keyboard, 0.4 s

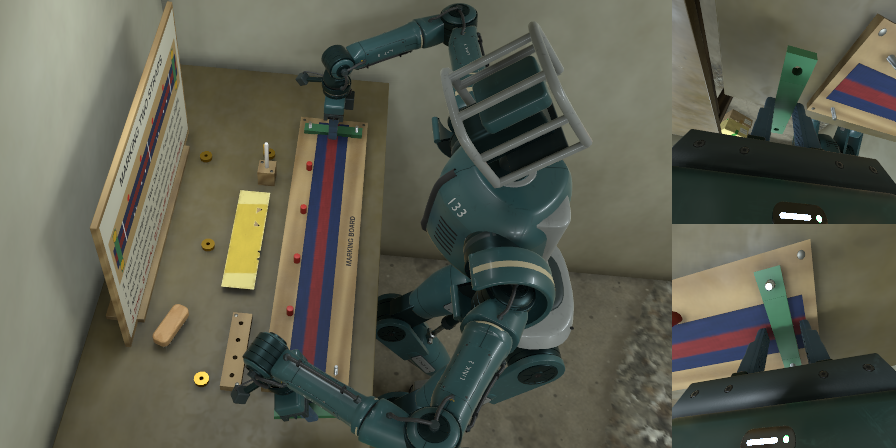R 65 1426 1445, 0 100 0, 8 0 100, 42. L 21 1370 663, 37 93 1, -4 0 100, 25. Base. Camera 2262, 4 78 62, 100 -5 0

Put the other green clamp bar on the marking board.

R> a12 r23 s6 e4 L> a7 r46 w55 e3 x25
